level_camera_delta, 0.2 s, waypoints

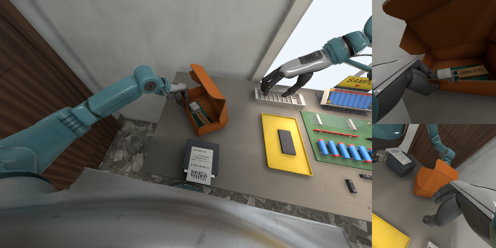R 306 310 306, 0 100 0, -98 0 19, 46, tips 15 16 124, 21 77 126, 4 77 125. L -5 454 372, 27 95 -18, -57 0 -82, 0, tips 13 -41 123, 21 -50 125, 4 -62 124. Base. Camera 1303, 0 86 51, 100 0 0

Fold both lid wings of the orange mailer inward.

R500500500500500500501t501500500i500500500m500501499 L504500487497487498499t509487495i499511495m500503499
